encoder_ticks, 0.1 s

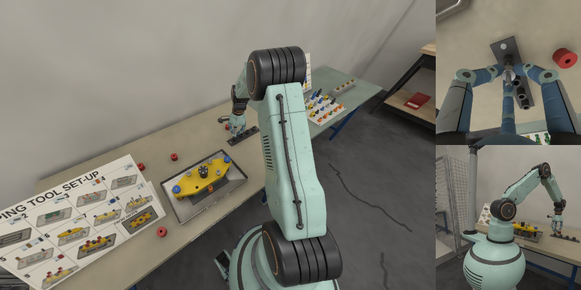R joints 28 39 89 5 46 19, 481 -263 67, 0 0 -100, 65 -76 1, 16, tips 0 -16 146, 15 9 146, -13 7 146. Torso joints 287. Base. Camera 35 166 694, 53 -37 -77, -57 -82 0
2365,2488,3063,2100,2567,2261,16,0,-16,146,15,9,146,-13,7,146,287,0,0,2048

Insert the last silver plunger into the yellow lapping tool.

2367,2460,3059,2098,2598,2263,1,0,-3,139,-4,-2,135,5,-3,135,287,0,0,2048
